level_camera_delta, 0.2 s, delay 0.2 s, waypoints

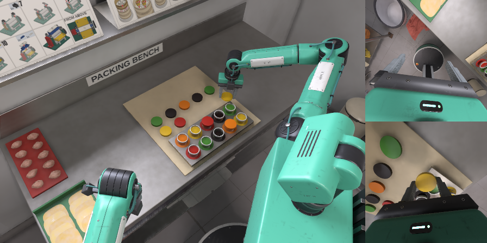R 245 998 921, -1 100 -6, 100 0 -9, 54. L -133 822 277, 0 100 0, 35 0 94, 110. Base. Camera 1083, 2 80 60, 100 -3 0

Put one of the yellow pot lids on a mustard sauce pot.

R546490427491500500491 L499501500500500500500 B500500500
